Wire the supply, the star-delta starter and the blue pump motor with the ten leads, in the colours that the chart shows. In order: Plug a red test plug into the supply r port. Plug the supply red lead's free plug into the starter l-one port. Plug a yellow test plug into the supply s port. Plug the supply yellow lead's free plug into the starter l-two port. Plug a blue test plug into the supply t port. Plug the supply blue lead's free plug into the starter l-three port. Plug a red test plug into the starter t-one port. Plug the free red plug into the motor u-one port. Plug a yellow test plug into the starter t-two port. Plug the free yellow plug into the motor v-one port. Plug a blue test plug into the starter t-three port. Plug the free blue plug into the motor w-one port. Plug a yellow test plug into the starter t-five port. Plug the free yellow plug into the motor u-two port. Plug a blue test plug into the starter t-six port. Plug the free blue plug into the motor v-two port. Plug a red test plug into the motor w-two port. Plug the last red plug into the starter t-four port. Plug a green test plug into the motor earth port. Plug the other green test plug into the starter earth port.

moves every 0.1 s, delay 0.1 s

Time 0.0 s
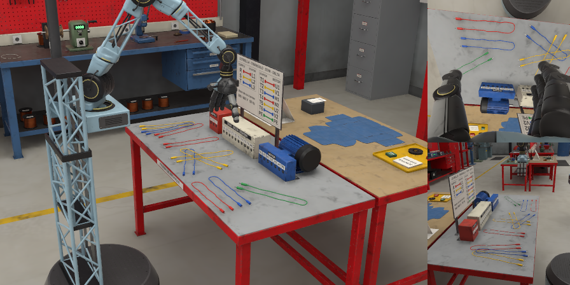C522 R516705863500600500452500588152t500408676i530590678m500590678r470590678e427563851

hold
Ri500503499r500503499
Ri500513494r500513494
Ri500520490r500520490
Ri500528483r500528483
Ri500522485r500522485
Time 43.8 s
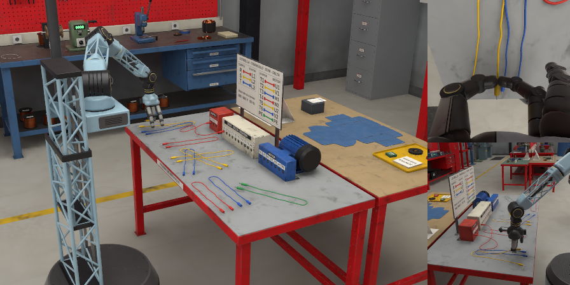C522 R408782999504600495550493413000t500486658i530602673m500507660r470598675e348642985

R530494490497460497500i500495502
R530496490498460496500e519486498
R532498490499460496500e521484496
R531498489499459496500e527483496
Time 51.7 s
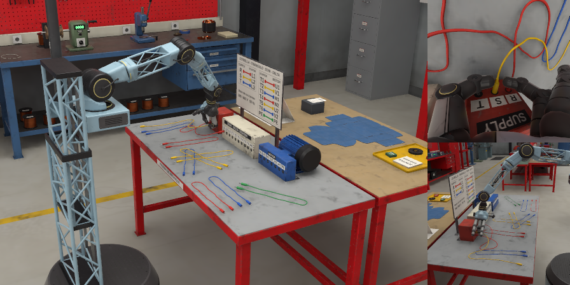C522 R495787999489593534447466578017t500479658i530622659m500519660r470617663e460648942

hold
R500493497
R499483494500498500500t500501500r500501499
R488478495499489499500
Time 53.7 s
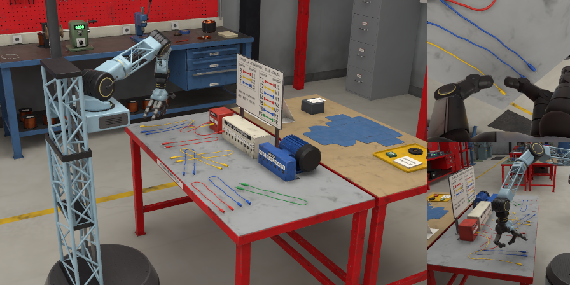C522 R416777999494599491463490408020t500477658i530624657m500520660r470625657e426645970

R452505511504463498500
R463507508504471499500
R476507505503481500500e499510503
R488504502502490501500e507510499
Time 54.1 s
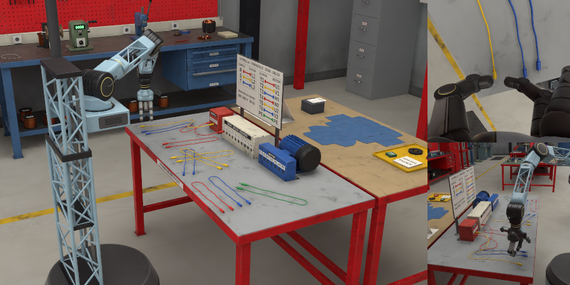C522 R396779999501600496516496401020t500477658i530624657m500520660r470625657e417645975

R497502500e506506499
R499499500500500500500e502503500
Re500501500
R500500500
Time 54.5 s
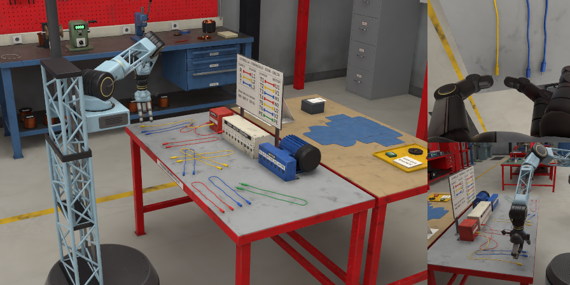C522 R393780999501600497525497403020t500477658i530624657m500520660r470625657e419648975

hold
R501504500
R503511500
R505521500e506521501
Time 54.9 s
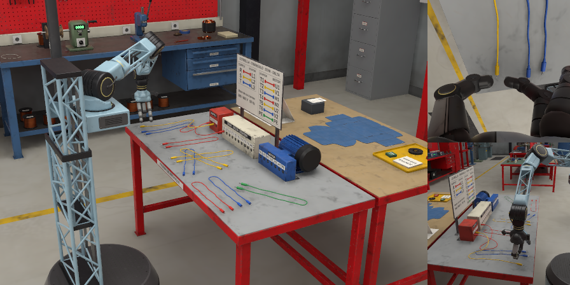C522 R393781999501600497524497403020t500477658i530624657m500520660r470625657e418649975

R506529501e509530500
R506531501e506530501
R504526500e503522500
R501518499e501514500
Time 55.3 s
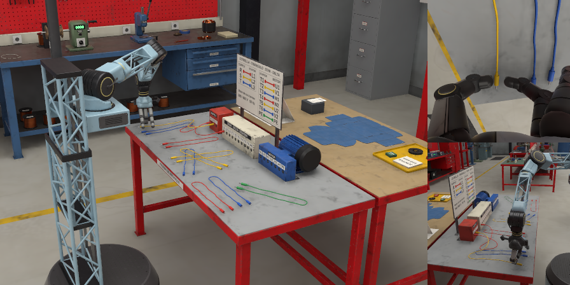C522 R395792999501600497524496403020t500477658i530624657m500520660r470624657e421660975

R500511499e501508499
R500505500
R500502500
hold
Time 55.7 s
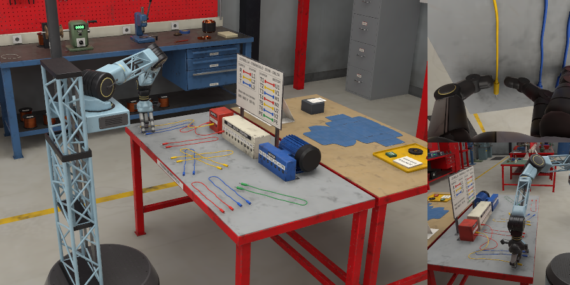C522 R396798999501600497524497403020t500477658i530624657m500520660r470624657e421665976

hold
R500501500
R500502500
hold
hold
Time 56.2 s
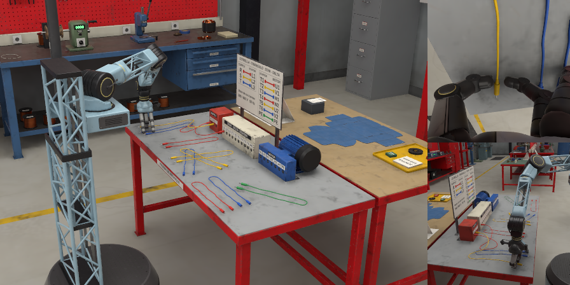C522 R396798999501600497524497403019t500478657i530624657m500520660r470624657e421665976

R499501499500499500500t500501501m500498500
Rt500504501m500495500
R499501500
Rt500504500m500495500
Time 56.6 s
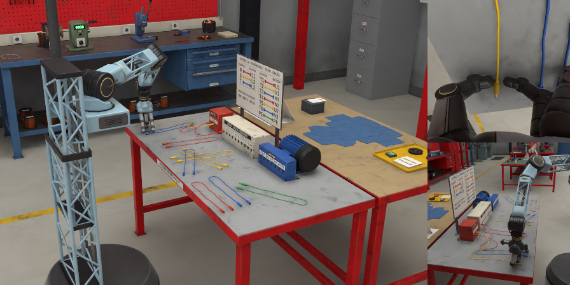C522 R395798999501600497525497403015t500480657i530624657m500518660r470624657e421665976

Rt500503500m500495500
Rt500503500m500495500
Rt500503500m500495500
R500501499t500503501m500495500
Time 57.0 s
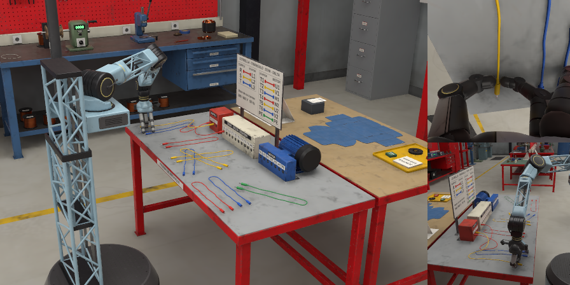C522 R395798999501600497525497403005t500483657i530625657m500512660r470625657e420665976

Rt500504501m500495500
Rt500501500m500497499r500500501
Rt500503499i500496504m500494497r500496503
R500501499t500503498i500493506r500494505
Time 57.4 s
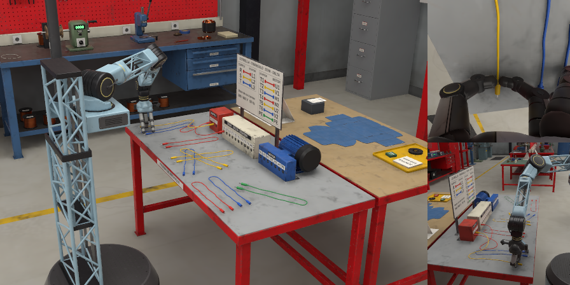C522 R395798999501600497525497403001t500485658i530624657m500509661r470625657e420665976

R500496499r500493506
R500490499i500497503
R500481500i500496503r500495504
R500476500i500496503m500495497r500495504
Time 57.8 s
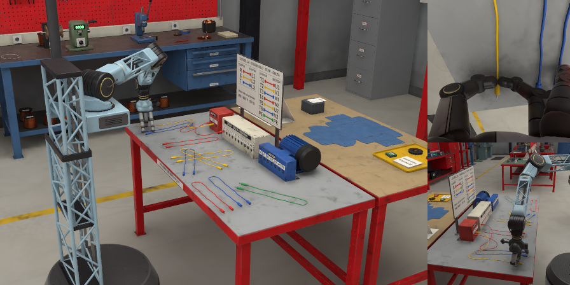C522 R395795999501600497525497403000t500486657i530619662m500508660r470618663e421663976

R500478500t500504499m500494497r500495504
R500485500t500504498i500495503m500493496r500495504
R500492500t500505498i500495504m500492496
Rt500505497i500494504m500491495
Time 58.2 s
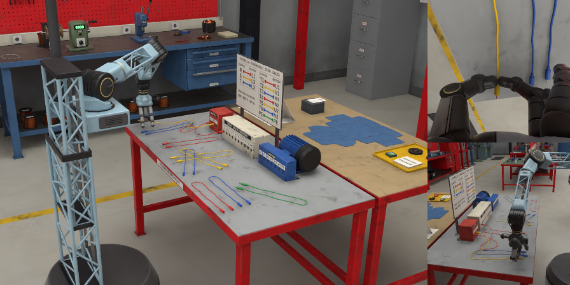C522 R395787999501600497525497403000t500486658i530613666m500508660r470612667e422657974

Rt500506497i500494504m500490495
Ri500497502m500489494r500499501
R501500499500501500500t500507496i500496502r500498501
R507497495500506500500i500496502m500488493
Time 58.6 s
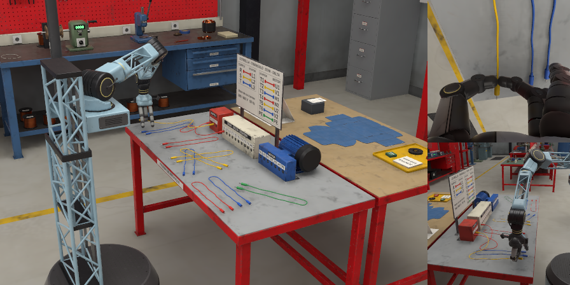C522 R395787999501600497525497403000t500486658i530608670m500507660r470611668e422656974

R515493490499513500500
R528488481497522500500t500508495i500494503m500487491r500496502
R538486473496531500500i500493503r500494504
R546486468496537500500i500493503r500493504e528479479
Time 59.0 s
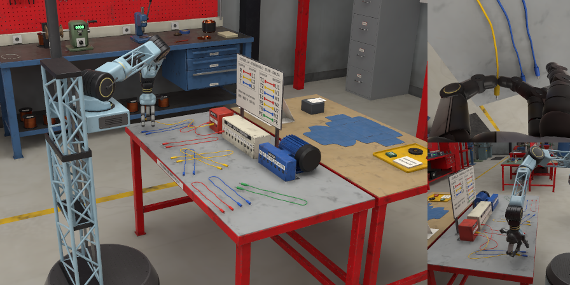C522 R404784999501600494500494400000t500486658i530602673m500507660r470606671e425652972

R550489466495539501500i500495502e531483476
R552494464495540502500e531486475
R552498463495540502500i500498501r500497501e531489473
R552498464495540503500
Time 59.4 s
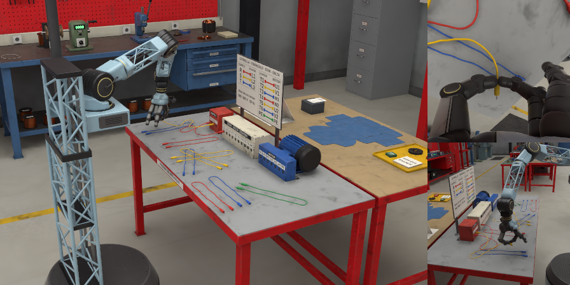C522 R424780999495599490445489417000t500486658i530596675m500507660r470600674e438643962

R552498464496540503500r500497501
R553498463497540504500r500496501
R552498463497540504500
R552498462498539505500
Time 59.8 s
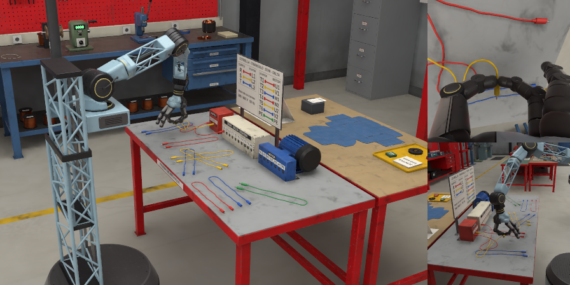C522 R446779999484598492409482464000t500486658i530595676m500507660r470595676e451639948

R551498463499539505500
R552498462499540505500
R551499462500540505500
R551499462501539505500
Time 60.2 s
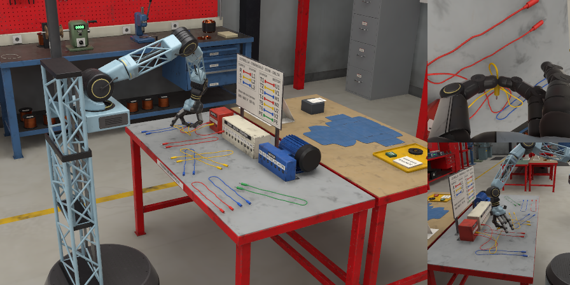C522 R468779999475597502406475522000t500486658i530595676m500507660r470594676e464635931

R552498462502539504500
R552501465503539504500
R552505472503537503500
R549514488502529502500
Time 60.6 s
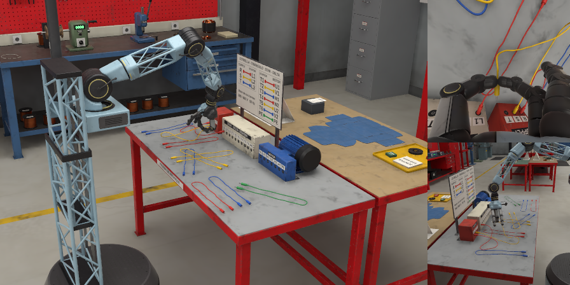C522 R490779998476595520436468570000t500486658i530595676m500507660r470594676e473631913

R543520504502519501500
R531519511501510501500
R520512509
R509505505
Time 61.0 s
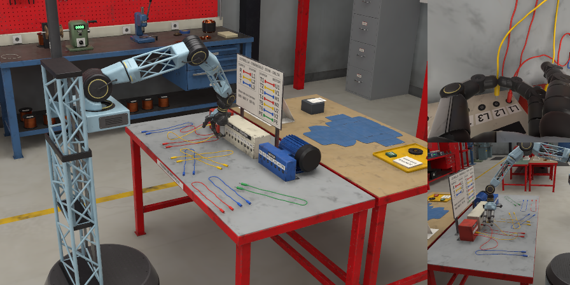C522 R508786999479594528456466583000t500486658i530595676m500507660r470594676e478642909

hold
R499500501500500499500
hold
hold
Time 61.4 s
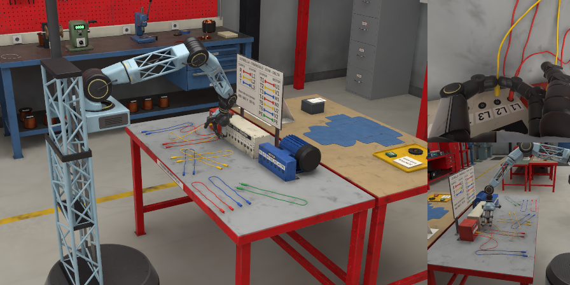C522 R508786999480594528456466583000t500486658i530595676m500507660r470594676e478643910

R501500502
R503501504
R504502504
R504502504
